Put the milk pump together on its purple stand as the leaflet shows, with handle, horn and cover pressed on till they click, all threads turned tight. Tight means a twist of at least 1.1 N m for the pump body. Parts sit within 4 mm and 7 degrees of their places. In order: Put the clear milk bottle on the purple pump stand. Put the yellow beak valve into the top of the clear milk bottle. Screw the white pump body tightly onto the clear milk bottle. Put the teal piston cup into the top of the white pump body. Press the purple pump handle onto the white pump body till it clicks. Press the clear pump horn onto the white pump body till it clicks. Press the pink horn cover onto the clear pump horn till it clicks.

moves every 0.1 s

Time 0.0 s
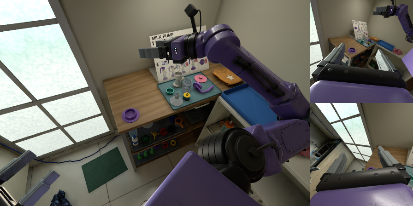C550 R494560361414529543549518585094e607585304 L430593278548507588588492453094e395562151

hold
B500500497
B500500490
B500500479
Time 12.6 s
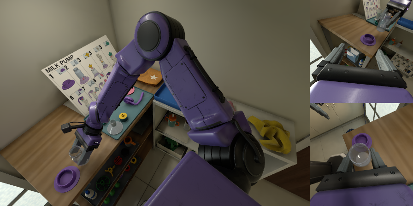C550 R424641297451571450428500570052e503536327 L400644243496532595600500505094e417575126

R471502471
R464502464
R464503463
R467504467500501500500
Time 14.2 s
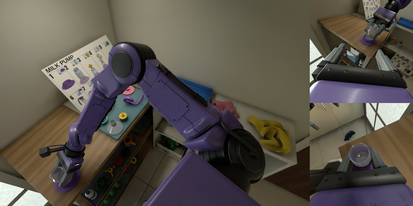C550 R409652282451572450429500570052e488548321 L401644243496532595600500505094e417575126

hold
hold
hold
R502495503
R506488507
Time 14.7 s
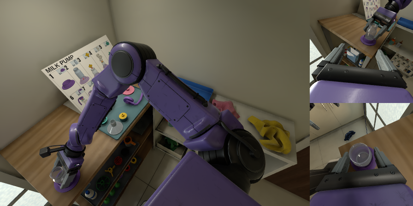C550 R409652282451572450429500570072e488547321 L401644243496532595600500505094e417575126

R511479512e515480503
R516471515e520473502
R520464520e526467502
R525460525e530463500
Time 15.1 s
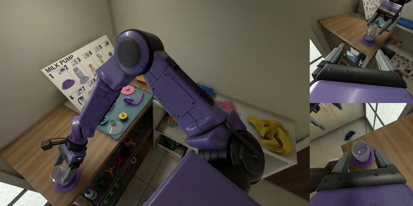C550 R413644286451571450429500570072e493540322 L401643243496532595600500505094e417575126

R531461536500503500500e538464504
R538466547499508500500e547467510
R544474558499514500500e556474517
R549482566499520500500
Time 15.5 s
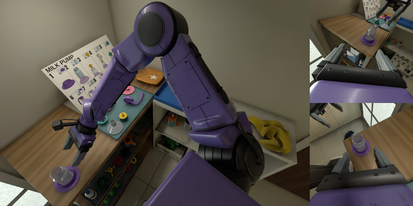C550 R423633299448571453433500575072e506530325 L401643243496532595600500505094e417575126

R551490571499524500509
R552496574500526500500
R552501575500526500504
R552505576500526500500
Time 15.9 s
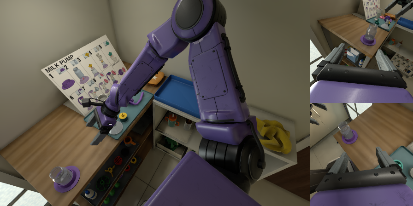C550 R437630321437571468454500589084e525527331 L401643243496532595600500505094e417575126

R552508576500525500500
R553511576500524500500
R551512572500520499500
R547513566500516499500
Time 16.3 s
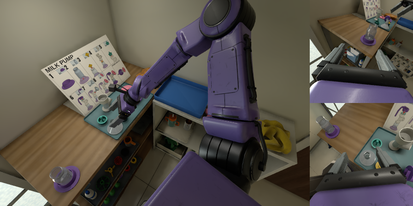C550 R452633343431570484478500597084e541529335 L400643243496532595600500505094e417575126

R540513556500510499500
R531511544
R521509529501503499500
R512505516
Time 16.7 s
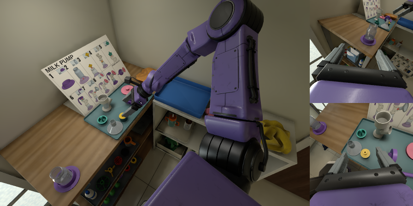C550 R463636358430571490486501599084e544531336 L401643243496532595600500505094e417575126

hold
hold
R501500501
hold
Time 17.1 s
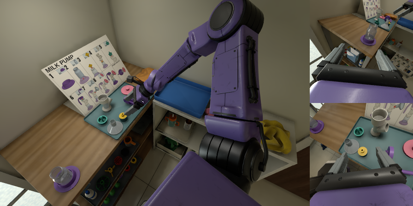C550 R464637360430571491487500599084e545531336 L401643243496532595600500505094e417575126

hold
hold
hold
R493510499500500501466
R486521498500500501460
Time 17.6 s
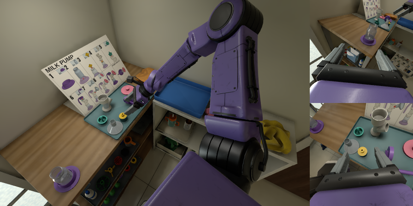C550 R463638360430571491487500599060e545532337 L400643243496532595600500505094e417575126

R480531498499500501460
R478534498499500500488
R479530498
R482524498
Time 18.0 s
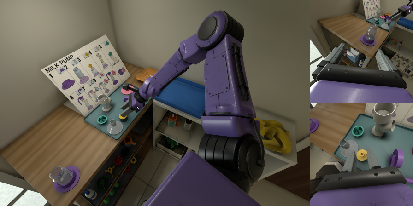C550 R457647359430571490486501599034e541540342 L401643243496532594600500505094e417574126

R488515498
R494508499
hold
R500501500501500501476
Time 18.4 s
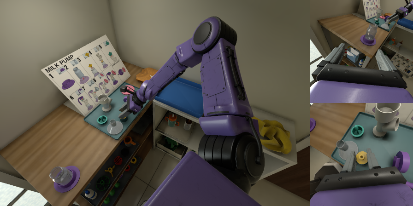C550 R455650359430571490487501599034e539544344 L401643243496532595600500505094e417575126

R500500500
hold
hold
hold
R500500500500500500495
R500500500500500500504
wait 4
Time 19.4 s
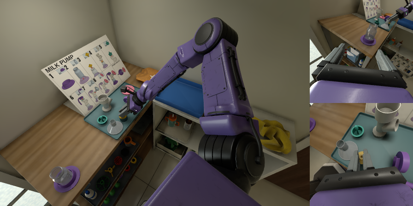C550 R455650359429570491486500599015e540545344 L401643243496532595600500505094e417575126

R500488500
R499476499e500480491
R496463495e499469484
R491456489e496463480
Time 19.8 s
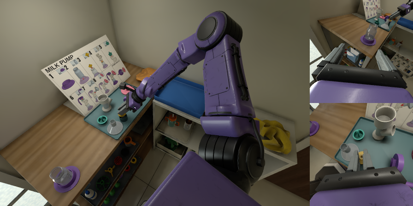C550 R454644358429570491487500599015e540541342 L400643243496532595600500505094e417575126

R484453479500499499500e492461476
R476453469499497500500e487462474
R467459456499493500500e481467475
R459467444499489500500
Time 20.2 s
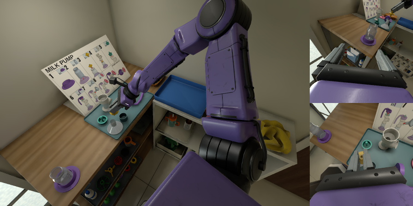C550 R447630349430570488483500599015e537529335 L400643243496532595600500505094e417575126

R452476433500483500500
R447483426500479501500
R445490422499477501500
R445494422499477501500
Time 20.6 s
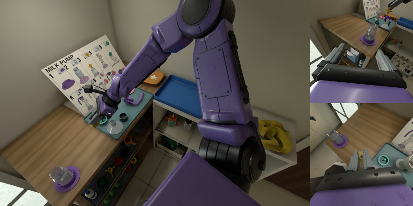C550 R432625327434570474463500593015e525524329 L401643243496532595600500505094e417575126

R449497426499481501500
R453498433499486501500
R462499447500491501500
R472499461
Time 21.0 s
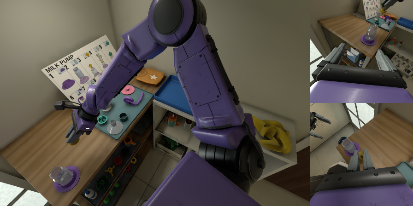C550 R418624307438570464450500586015e511525323 L401643243496532595600500505094e417575126

R483499477
R491499488
hold
hold
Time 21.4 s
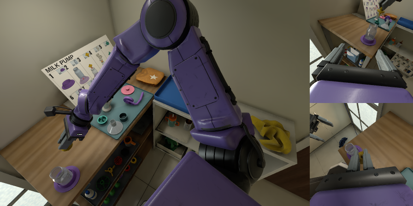C550 R415624303438570463449500586015e508525321 L401643243496532595600500505094e417575126

hold
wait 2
R497500489
R493501477499500500500
R488502462
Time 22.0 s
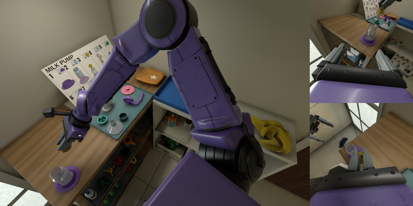C550 R414624301438570463449500586015e507526321 L400643243496532595600500505094e417575126

R484502454499500501500
R484503453
R486504458
R491508471
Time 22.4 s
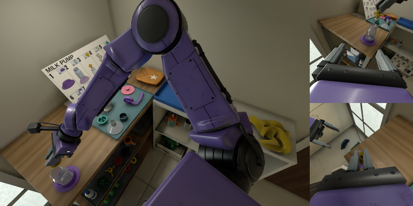C550 R410625287438569463449501586015e503528320 L401643243496532595600500505094e417575126

R494513483
R497518492
R499522497
R500522499
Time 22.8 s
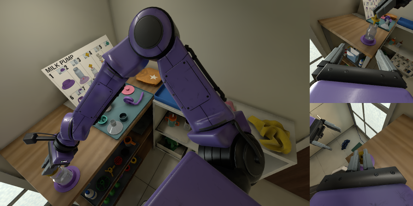C550 R408630283438569462449501586015e501535324 L401643243496532595600500505094e417575126

R501519500
R500513500
hold
hold
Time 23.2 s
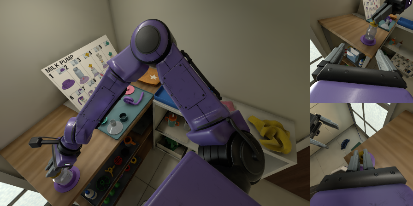C550 R409634283438569462449501586015e500541329 L401643243496532595600500505094e417575126

hold
hold
R501500500500500500519 L507504506496503500500
R502498501 L515509513493507499500
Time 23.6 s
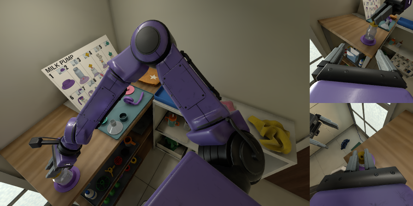C550 R408635283438569462449501586034e500541329 L401644243496533594600500504094e417575126

R507492504 L524513523489511498500
R511484507 L529514530487513498500
R511484507 L524511526
hold
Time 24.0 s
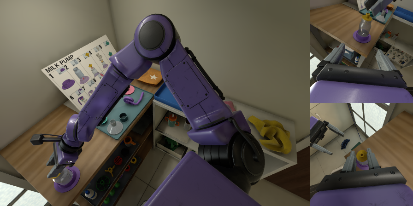C550 R410632284438569462449501586034e503537328 L407647250507542590600498494094e409576133

L506502507497502500500e496505505
Re501497497 Le501505499
hold
hold
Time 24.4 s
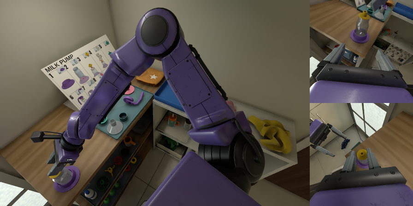C550 R412630285438569462449501586034e504535327 L409647253509546588600497491094e408577134

Re500500501 Le503505497
hold
hold
Re500500501 Le504507497
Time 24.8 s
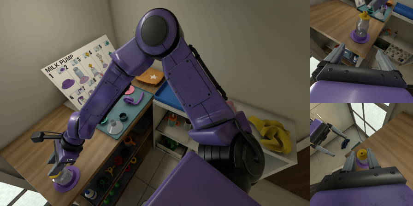C550 R412630285438569462449501586034e504535327 L409648253509546588600497491094e408578133

hold
Le506508497
hold
Le507509496
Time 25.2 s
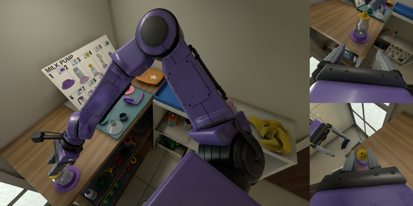C550 R412630285438569462449501586034e504536327 L409648253509546588600497491094e410580132

hold
Le510513494
R501499500 L501500501500500500490e509514496
R505493503 L504499511e493505507
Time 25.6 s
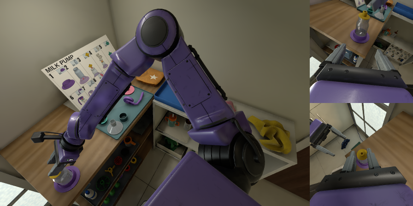C550 R412630285438569462449501586034e504536328 L409648253509546588600497491084e412583130

R511484506 L506499521500499501500
R515476510499500500500 L510496532501499502500e442458557
R517470513490503500500 L508493540505496502500
R516467516477508501500e532489509 L505489546510491502500
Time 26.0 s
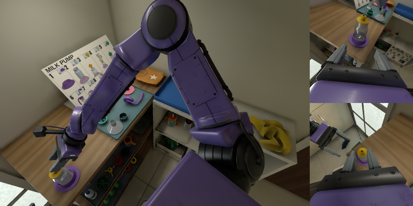C550 R415624287438568462449502586034e508529325 L411647260507545589600499492084e399575142

R514466518463512501500e537505525 L502488544513489501500
R512466521454515502500 L501488538512489501500
R509470523448515501500 L500492525508492500500
R507471523446515501500 L499495514
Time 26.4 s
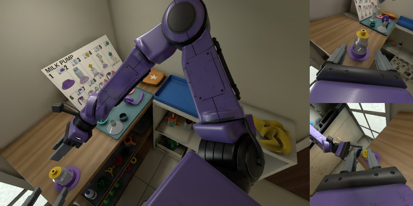C550 R419615292431548446461537584034e519532333 L411644272497535594600500503084e388570162

R504474524445513501500 L499498505
R503476525444513501500 L499499501501499500500
R503478529444512501500
R503479531443512501500
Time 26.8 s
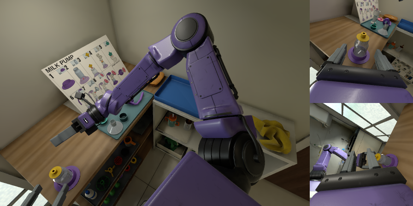C550 R420607300423515438471579554034e525543342 L411643274496533594600500505084e388570164

R503480532444511502500
R502482531443509503500 L500500500
R502484532444508505500
R502486533443508505500
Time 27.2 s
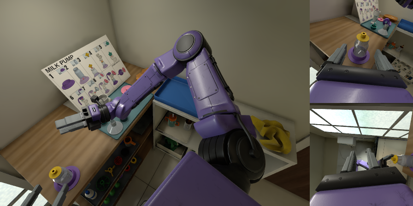C550 R421601309417479448474596504034e527556347 L411643274495533594600500505084e388570164

R502487534443508505500
R503488535443508505507
R503490536444508506500
R503493536444508508523
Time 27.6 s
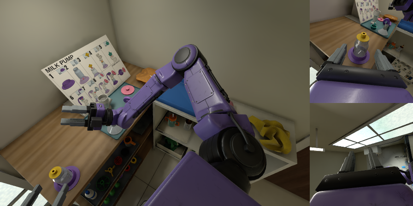C550 R421597319415453476468582452041e528566349 L411643274495533594600500505084e388570164

R504495536444508510500
R504497536444509511516
R505499536445509512500e495527499
R505501536445509512515
